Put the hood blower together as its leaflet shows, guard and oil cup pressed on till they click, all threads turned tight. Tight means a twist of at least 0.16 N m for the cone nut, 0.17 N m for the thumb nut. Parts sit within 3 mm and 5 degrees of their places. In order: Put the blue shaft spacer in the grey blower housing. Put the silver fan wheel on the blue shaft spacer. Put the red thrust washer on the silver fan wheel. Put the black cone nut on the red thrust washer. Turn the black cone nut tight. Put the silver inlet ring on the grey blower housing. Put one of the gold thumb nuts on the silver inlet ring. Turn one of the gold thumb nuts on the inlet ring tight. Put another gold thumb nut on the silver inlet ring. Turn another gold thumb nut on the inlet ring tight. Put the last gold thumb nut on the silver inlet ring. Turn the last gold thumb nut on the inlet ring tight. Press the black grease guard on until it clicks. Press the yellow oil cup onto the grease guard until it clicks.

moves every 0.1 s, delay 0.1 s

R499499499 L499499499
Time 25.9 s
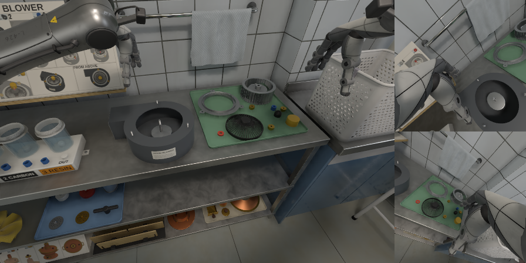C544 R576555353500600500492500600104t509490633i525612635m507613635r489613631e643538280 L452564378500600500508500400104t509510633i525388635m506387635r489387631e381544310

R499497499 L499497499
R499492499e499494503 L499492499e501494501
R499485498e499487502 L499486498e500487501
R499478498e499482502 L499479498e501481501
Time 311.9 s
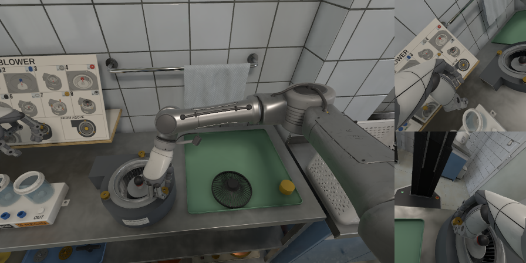C544 R472638327501600500446501416017t516533634i526567636m506566635r489544564e563567338 L380598339500600500474500403040t514478634i525421635m507421635r489457571e346528232

R502500500500549501500t501516495r500501497
R501500499500546501500t501515495r500501498e534520489
R501499498500547501500t501515495e532559478
R502499499501551502500t501516495r500502499
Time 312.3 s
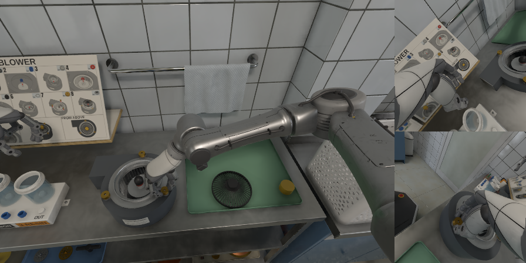C544 R472639327502600499404502473017t516533634i526567635m506566635r489545561e580569335 L380598339500600500474500403040t514478634i525421635m507421635r489457571e347528232

R502500499501553501500t501516495
R501499499501551501500t500513496i499493498m500494497
R501499499502533501500t500505499i499497499m500497499r500499500
Rt500499500i499500500m500499500r500499501
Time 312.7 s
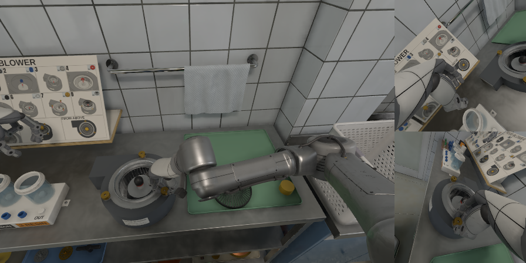C544 R472639327500600498408501539017t516533634i526567635m507566635r489547560e584596324 L380598339500600500474500403040t514478634i525421635m507421635r489457571e346528232

Ri500501500m499500500
R501499499500496500500i500501500m500501500
R501498499500478500500t500500499i500501500
R501498499500459500500t500498500i500502500m500503500
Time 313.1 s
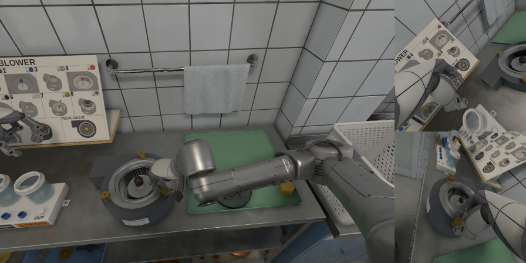C544 R472639327500600499409500542021t515531634i526569636m506568636r489546561e583599323 L380598339500600500474500403040t514478634i525421635m507421635r489457571e346528232

R501498499500450500500t499495500i500505500m500506499r500499502e500442524
R501498500499449500500t499496501m500507500r500499505
R500498500499450500500t500498500m501508500r500499506e476449521
R499498501499451501500t500501500i500499500m501505501r500498508
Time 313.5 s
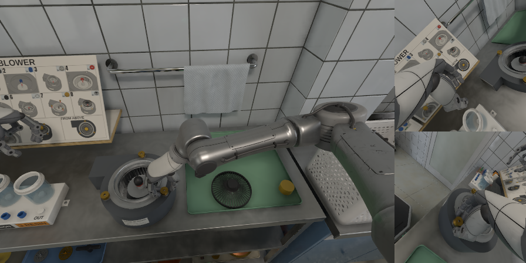C544 R472639327501600500402501480028t515527634i526573636m506570634r489545563e583576332 L380598339500600500474500403040t514478634i525421635m507421635r489457571e346528232

R499498499499450501500t501505500i500495500m500497501
R500498498499448500500i500494500m500496501
R501498498499460500500t501505500i499494500m500495500r500500501
R500498498499481500500t501504500i499499500m500494500
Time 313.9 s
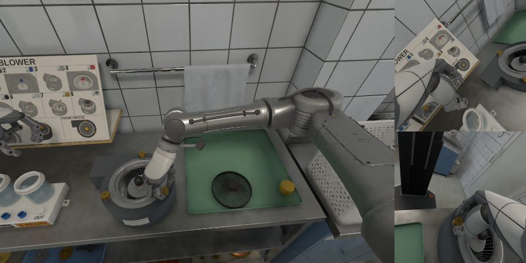C544 R472639327499600500449500414022t515531634i526569636m507571636r489543571e568569337 L380598339500600500474500403040t514478634i525421635m507421635r489457571e347528232

R501500498499494499500
Rt500499500m500494500
Rt500504499i500496499m500498499
Rt501512497i500492498m499496497r500501498
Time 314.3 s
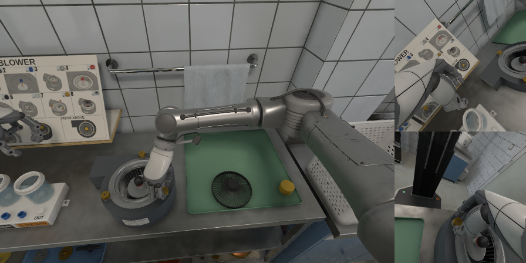C544 R472639327500600499458499409020t515531635i525569636m507566636r489543571e563570337 L380598339500600500474500403040t514478634i525421635m507421635r489457571e347528232

Rt502517495i499491497m499494496r500500497
R501499499500512500500t502520494i499491497m499492496r500500497
R501499499500530500500t502521493i498490497m500492497r500500497
R502499499501541500500t502521493r500500497
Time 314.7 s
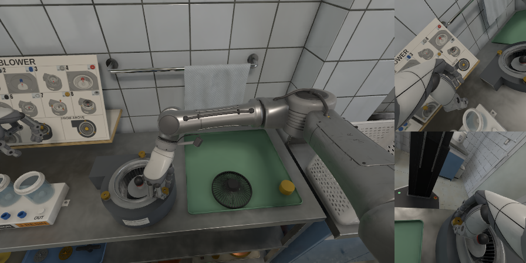C544 R472639327501600499446500416016t516533634i526566635m506565634r489543568e565570337 L380598339500600500474500403040t514478634i525421635m507421635r489457571e347528232

R502499500501544500500t502523492i497488497m500491497r500500497
R502500500500544501500t502526490i497486495m500489495r500500497
R501500499500544501500t503528489i497485494m499487494r500501497
R501499499500533501500t503528489r500501497
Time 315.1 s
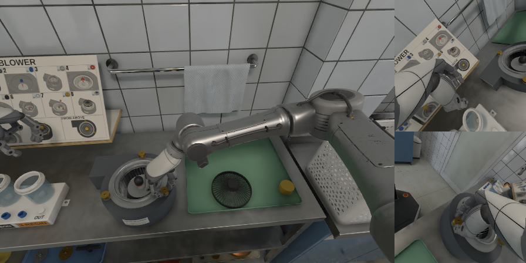C544 R472639327501600499406501466016t516534634i527566635m507566635r489544564e579569335 L380598339500600500474500403040t514478634i525421635m507421635r489457571e346528232

R501499499501516502500t503529489r500501497
Rt503529489r500501498
R500499501t503529489i497488496
Rt503529489m500485494r499502499
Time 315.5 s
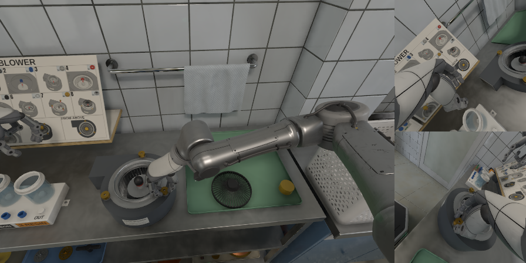C544 R472639327500600499401500487016t516534634i527564635m506567635r489545561e584576332 L380598339500600500474500403040t514478634i525421635m507421635r489457571e346528232

R500499502500511500500t503529489i497489496
R501499502500529500500t503529489
R501499501501540500500t503529488
R501499501501543500500t503529489m499484493
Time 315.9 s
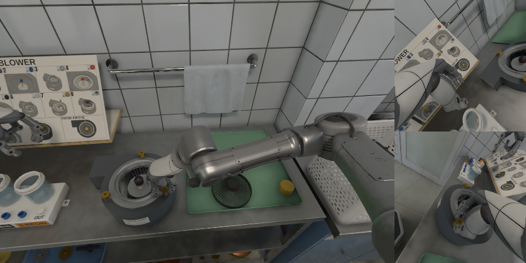C544 R473639327500600499401500514015t516534634i526563635m507567636r488547560e586582330 L380598339500600500474500403040t514478634i525421635m507421635r489457571e346528232

R501499501501532500500t503529489
R500499501501515500500t503528489
Rt502527489m500483492
Rt502528489i498493497
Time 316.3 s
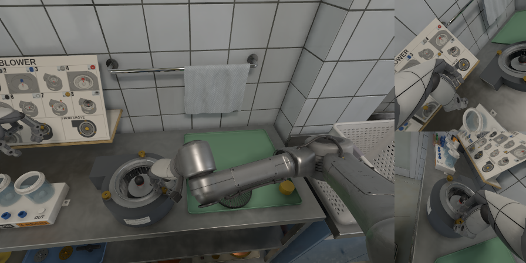C544 R472639327500600499413500549013t516535634i525561634m506568636r488547560e583596325 L380598339500600500474500403040t514478634i525421635m507421635r489457571e346528232

Rt502527489m500484492
Rt501513496i499497499m499492497
Rt500500499i500499500m499500500
Rt500499500i500501500m499500500
Rm500501500
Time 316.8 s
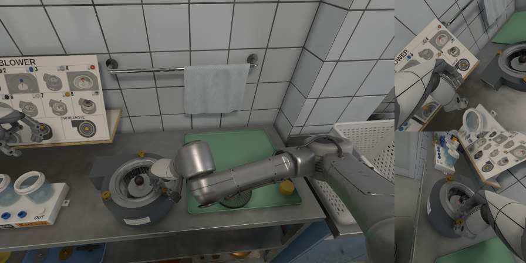C544 R472639327500600499413500549016t516532634i526562634m506569636r488547560e583596325 L380598339500600500474500403040t514478634i525421635m507421635r489457571e346528232

Rt500501500i500501500m500501500
Rt500500499i500501500m500502500
Rt499497500i500506500m500505500r500499501
Rt499495500i500510501r500498505
Ri500512500m500505499r501497507
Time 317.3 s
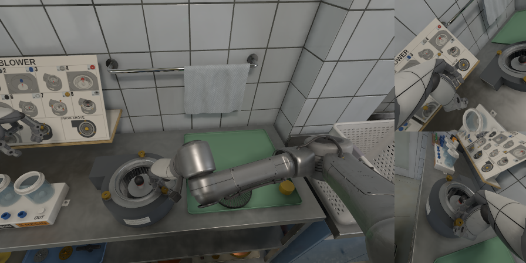C544 R472639327500600499413500549021t515530634i526565634m506570636r488547560e583596325 L380598339500600500474500403040t514478634i525421635m507421635r489457571e346528232

Rt500499500i500506501m501504500r501498507
R502500501m501504500r500499506
R502499502500499500500m501504501r500500504
R502500502m500504501
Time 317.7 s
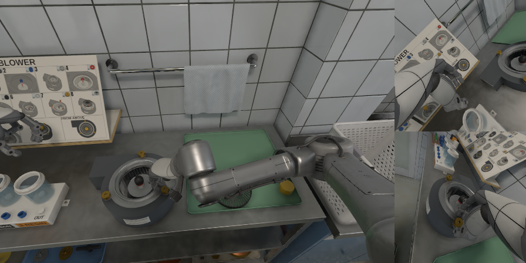C544 R473639328500600499413500549029t515527634i526572635m507574634r489543570e583596325 L380598339500600500474500403040t514478634i525421635m507421635r489457571e346528232

R501500501500495500500i500503501
R501500500500480500500
R501499499500465500500
R500499499500459500500m500503502
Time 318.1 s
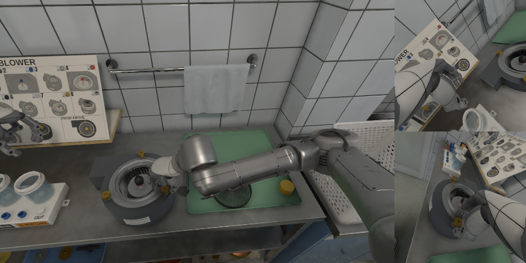C544 R473638328500600500405500530030t515528634i525574636m507573634r489544571e585592326 L380598339500600500474500403040t514478634i525421635m507421635r489457571e346528232

R500500499500458500500t500501501i500497500m500502502
R500501499499458500500t501504500i500493499m500498501
R500501499499462500500t501505500i500493499m501498501
R500500499499477501500t501506500i500494500m501498502
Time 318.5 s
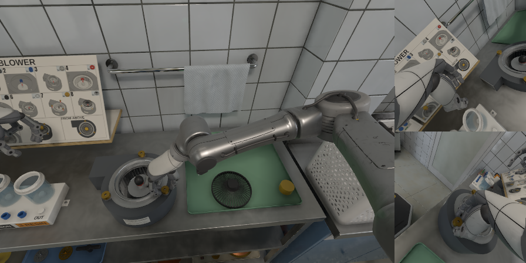C544 R473639328501600501405501468023t515530634i526570636m506569634r489544571e582570334 L380598339500600500474500403040t514478634i525421635m507421635r489457571e346528232

R501499499499491500500i500500501m500497501
R502499499499498500500t500499500i500501500m500496501
Rm500495500
Rt501507499i499494499m500498499
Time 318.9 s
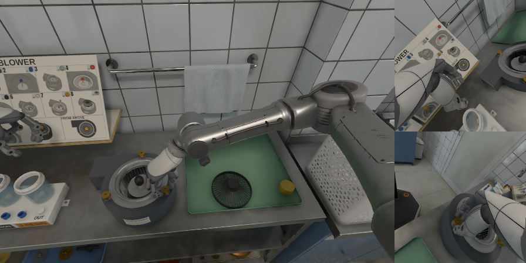C544 R473639328500600500410500455021t515531635i526569636m507567636r489544571e579565336 L380598339500600500474500403040t514478634i525421635m507421635r489457571e346528232

Rt501514497i499491498m499496497r500500498
R501500499500504500500t502521494i499489497m499492496r500500497
R502500499500520499500t503525491i498487496m499489495r500500497
R502500499500535499500t503526491r500500497e517525491
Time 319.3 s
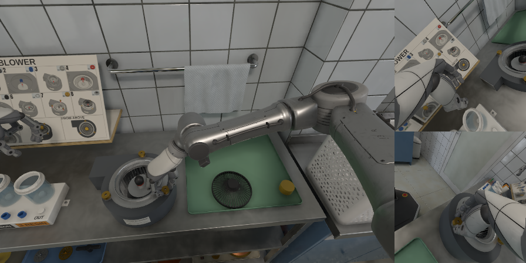C544 R473639328500600500408500461016t516533635i526567636m506565635r489544569e579565336 L380598339500600500474500403040t514478634i525421635m507421635r489457571e347528232

R501500498500541500500t503527490i497485495m500488495r500500497
R501499497501543501500t503530488i497482494m500488495r500500497
R501499496501543501500t503533486i496480493m500488495r500501497
R500499497501539501500t504535484i495480492m499487493r500501497
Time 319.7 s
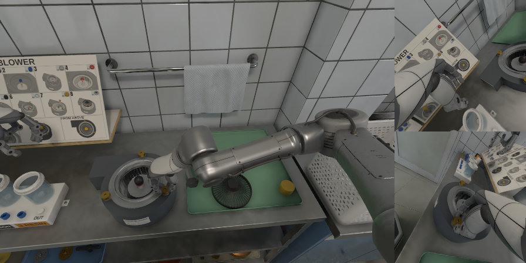C544 R473639328501600499402501521015t516535634i528566636m507565635r489544565e585580330 L380598339500600500474500403040t514478634i525421635m507421635r489457571e346528231

R500499499501524501500t504535484i495482492m499484492r500501497
R500499500501509500500t504535485i495483493r500501497
Rt504535484
Rt504535484r500501499
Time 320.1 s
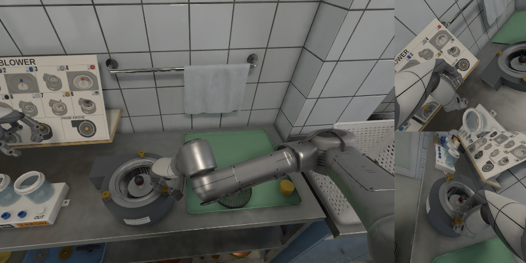C544 R473639328500600499412500548015t516534634i527565635m506566635r489545561e584592326 L380598339500600500474500403040t514478634i525421635m507421635r489457571e346528232

Rt502526491i497488496m500488495
Rt501508498i499496499m500496499
Rt500499500i501500500m499500500r500499501
Ri500501500m500501500
R501500500500500500500
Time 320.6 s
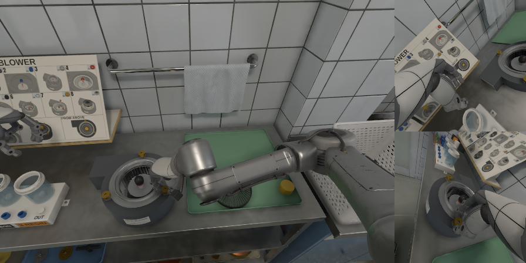C544 R473639328500600500412500548019t515531635i528566636m506567636r489545561e584592327 L380598339500600500474500403040t514478634i525421635m507421635r489457571e346528232

Rt500501500i499501500m500501500
Rt500498500i500503500m500503500
R501499499t499495499i499507499m500507500r500499503
Rt499495499i499507499m500506500r500499506
Rt500498500i499505500m500503500r500499506
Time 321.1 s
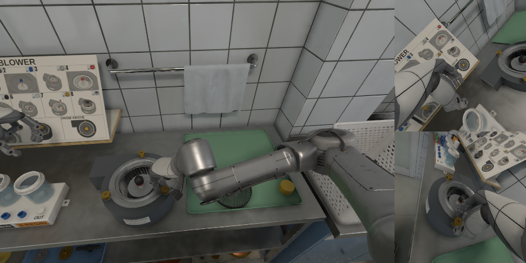C544 R473639328500600499412501548025t515529635i527570636m506571635r489545562e584592326 L380598339500600500474500403040t514478634i525421635m507421635r489457571e346528232

Rm501502500r500499506
R502496500500498500500t500498500i499507501m501506500
R503489500500496500500t499494500i499512500m501510500r500500503
R512485502500493500500t499493500i499514500m500510500
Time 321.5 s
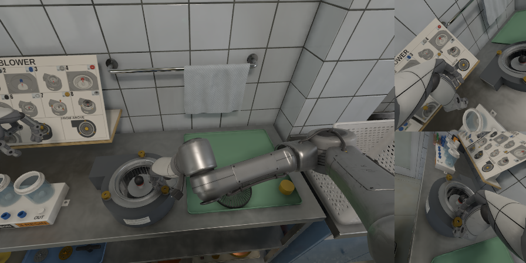C544 R473638328500600499412500547031t515526634i525574635m507574635r489543570e584591327 L380598339500600500474500403040t514478634i525421635m507421635r489457571e346528232

R524486504500490500500i500505500m500504500
R535493507500489501500i501499500
R544502509500489501500
R549508511499489500500
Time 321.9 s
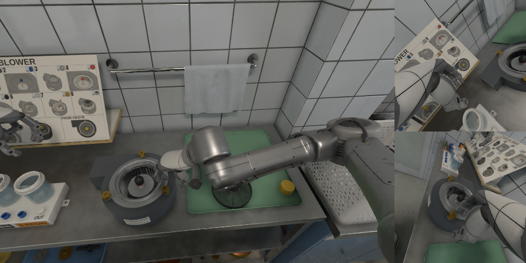C544 R482633330500600500406500535047t513520634i525584635m507583635r489544571e595583326 L380598339500600500474500403040t514478634i525421635m507421635r489457571e347528232

R549511511499488500500
R547512511500489500500
R548513511500489500500
R548513511499489500500
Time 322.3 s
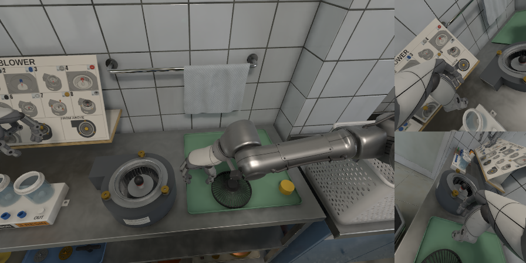C544 R502638335500600500402500518047t513520634i526582635m507582635r489544571e613572318 L379598339500600500474500403040t514478634i525421635m507421635r489457571e346528232

R548513511499489499500
R544511510500489499500e512468493
R537509508500489500500e506477496
R527507506500490499500e503487498
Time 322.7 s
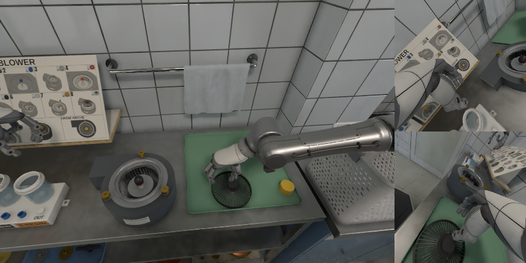C544 R522644340500600500400500501047t513520634i526582635m507582635r489544571e623559312 L379598339500600500474500403040t514478634i525421635m507421635r489457571e346528232

R519505504499492499500e499494501
R511502502499494499500
hold
R501500499
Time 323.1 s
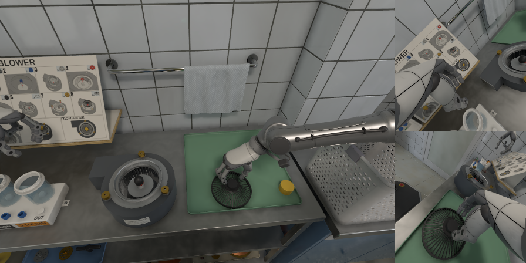C544 R531646342500600500401499489047t513520634i526582635m507582635r489544571e624555310 L379598339500600500474500403040t514478634i525421635m507421635r489457571e346528232

hold
hold
hold
R500503500
R500508500
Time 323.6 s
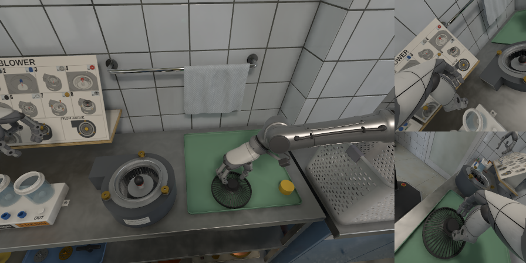C544 R532646342500600499401500488047t513520634i526582635m507582635r489544571e624555311 L379598339500600500474500403040t514478634i525421635m507421635r489457571e346528232

R501513499
R501516499
R501515499
R500511499
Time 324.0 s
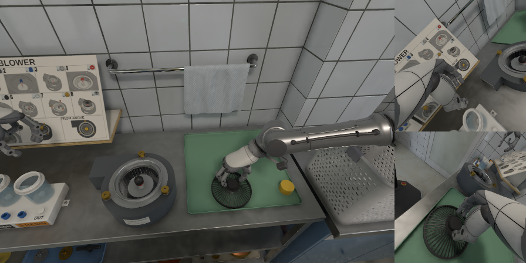C544 R532652342500600499401500488047t513520634i526582635m507582635r489544571e623559311 L379598339500600500474500403040t514478634i525421635m507421635r489457571e346528232

R500505499
hold
hold
Rt501504500i500497500m500497500
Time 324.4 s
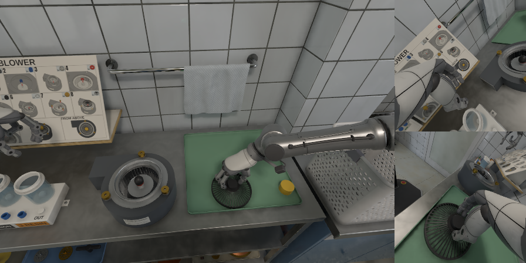C544 R531655342500600499401500488047t513520634i526582635m507582635r489544571e623561312 L379598339500600500474500403040t514478634i525421635m507421635r489457571e346528232

Rt501506500i500495500m500495500
hold
Rt501505500i500496500m500495500
Rt500501500i500496500m500494500
Ri500496500
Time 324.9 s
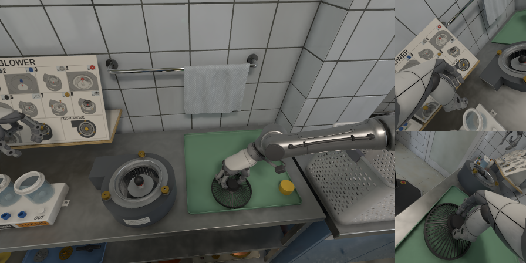C544 R531655343500600499401500488040t514523635i526577635m507581636r489544571e623561312 L379598339500600500474500403040t514478634i525421635m507421635r489457571e346528232

Ri500496500m500494499
Ri500495500m500493499
Ri500501500
Ri500501500m500494500
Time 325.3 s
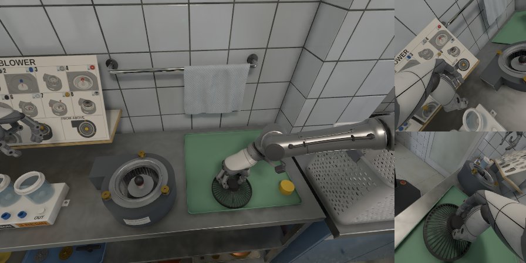C544 R531655343500600499401500488037t514521635i526573636m507577636r489544571e623561312 L379598339500600500474500403040t514478634i525421635m507421635r489457571e346528232

Rm500494500
Rt500502499
Rm499493499
Rm499492499
hold
Rt501508499i499497499m500496498
Rt502518497i499492499m500492497r500500497
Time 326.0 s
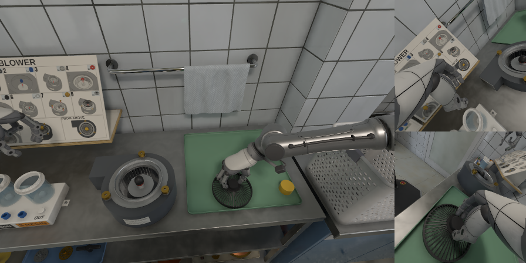C544 R531654343499600499401499488038t514520634i526574635m507574636r489544571e623561312 L379598339500600500474500403040t514478634i525421635m507421635r489457571e346528232

Rt503527494i499488497m499487495
Rt502528493i499489497m499485495r500500497
Rt502528492i499488496m499484494r500500497
Rt502528492r500500497
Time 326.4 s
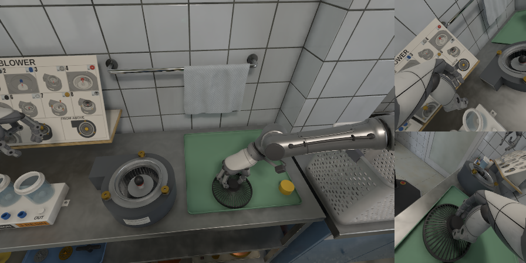C544 R531654343500600499401499488035t514522634i526572635m507575636r489544568e623561312 L379598339500600500474500403040t514478634i525421635m507421635r489457571e346528232

Rt502527493i498490497r500500497
Rt502527493r500501497
R501499499t502528492r500501497
R501495499t502528492r500501497
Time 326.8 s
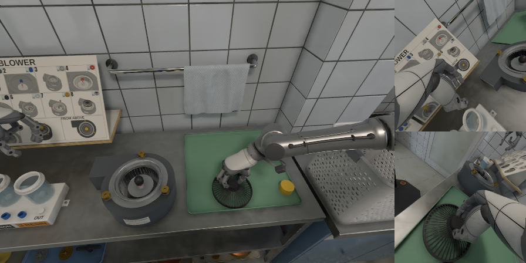C544 R531654343500600499401499488035t514522634i525571635m507575636r489544564e623561312 L379598339500600500474500403040t514478634i525421635m507421635r489457571e346528232

R501490499500501500500t502527493
R501486499500503500500t502526493i499489497m500483494r500501498
R497482499500504500500t502526493
R491476499500505500500t502526493r500502499
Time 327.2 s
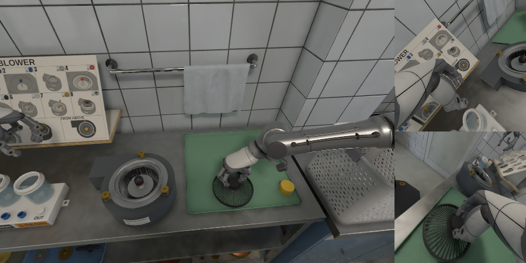C544 R532651342500600499400500490034t514523634i525572635m507576636r489545561e624559311 L379598339500600500474500403040t514478634i525421635m507421635r489457571e346528232

R481473498500506500500t501526493e495487506
R468473498500507500500t501526493m499483493
R459474497500507500500t501526493
R456474497501506500500t501526493
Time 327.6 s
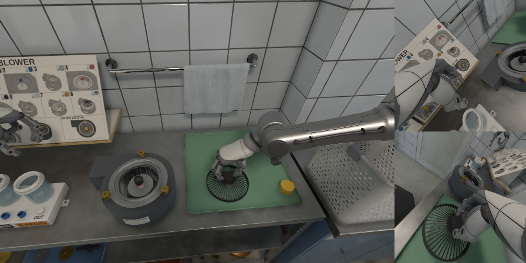C544 R525641342500600499400500498034t514523634i526572635m507576637r489547560e622554313 L379598339500600500474500403040t514478634i525421635m507421635r489457571e346528232

R456475497501506500500t501526493
R457475497500506501500t501526493
R456477497500506501500t501526493
R455482497500507501500t501526493
